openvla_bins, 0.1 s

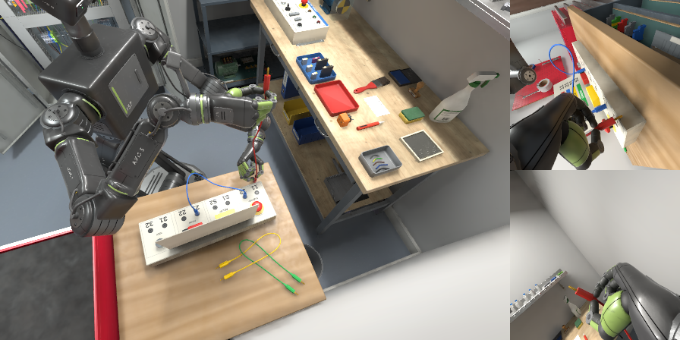R 32 -171 549, 71 -48 51, 70 53 -48, 0, tips 17 34 107, 19 53 108, 7 44 67, -10 42 60, -22 40 54. L 2 39 911, 41 91 -4, 90 -40 20, 0, tips 18 -36 106, 19 -53 108, 6 -43 72, -9 -41 64, -21 -39 57. Base. Camera 894, 4 -50 -87

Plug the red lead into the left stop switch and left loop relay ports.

128 128 128 128 128 128 0 128 128 128 128 128 128 128 128 128 128 128 128 128 128 128 128 128 128 128 128 128 2 128 128 128 128 129 127 128 128 127 128 128 127 128 128 128 128 128 128
